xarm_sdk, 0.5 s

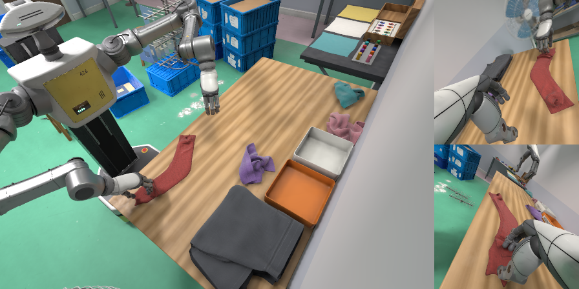R 555 -147 831, 1 4 -100, 35 94 4, 41, tips 14 24 134, 25 80 135, 6 82 135, -11 80 131. L 590 278 972, 0 0 -100, -71 70 0, 59, tips 12 -13 134, 25 -88 135, 6 -89 135, -12 -89 131. Base. Camera 1083 -253 1601, -42 47 -78, 80 60 -7
right.set_servo_cartesian([554.7, -146.8, 831.4, 177.7, 0.0, 159.6])
right.set_gripper_position(334)
right.move_thumb(14.2, 23.6, 133.6)
right.move_index(24.6, 79.6, 134.9)
right.move_middle(6.2, 81.5, 134.9)
right.move_ring(-11.4, 79.6, 131.0)
left.set_servo_cartesian([589.8, 277.7, 972.4, 179.8, 0.1, -134.7])
left.set_gripper_position(485)
left.move_thumb(12.5, -13.3, 133.8)
left.move_index(25.0, -88.4, 135.0)
left.move_middle(6.4, -88.8, 135.3)
left.move_ring(-11.8, -89.5, 131.4)
base.move(0.0, 0.0, 0.0)

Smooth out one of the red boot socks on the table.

right.set_servo_cartesian([554.7, -146.7, 818.0, 177.6, 0.1, 159.6])
right.set_gripper_position(313)
right.move_thumb(13.6, 22.8, 133.4)
right.move_index(24.6, 78.6, 135.1)
right.move_middle(6.3, 79.5, 134.9)
right.move_ring(-11.4, 79.1, 131.0)
left.set_servo_cartesian([589.7, 277.6, 972.5, 179.8, 0.1, -134.7])
left.set_gripper_position(486)
left.move_thumb(11.9, -13.1, 133.8)
left.move_index(24.9, -88.7, 135.0)
left.move_middle(6.4, -89.0, 135.3)
left.move_ring(-11.7, -89.7, 131.4)
base.move(0.2, 0.0, 0.0)
